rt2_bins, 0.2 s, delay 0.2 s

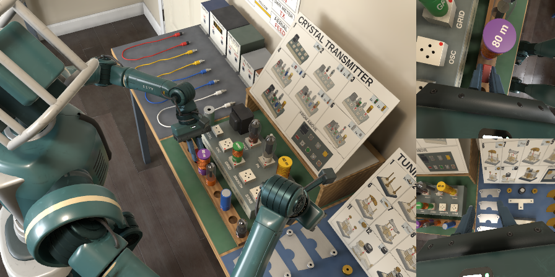R 519 -329 272, 53 15 -83, 26 -97 0, 48. L 428 76 44, 1 -48 -88, -100 -2 0, 15. Base. Camera 118 -671 1080, 27 59 -76, 91 -42 0

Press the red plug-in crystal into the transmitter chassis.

0 128 128 128 128 128 128 144 129 128 157 128 128 128 255 128 128 128
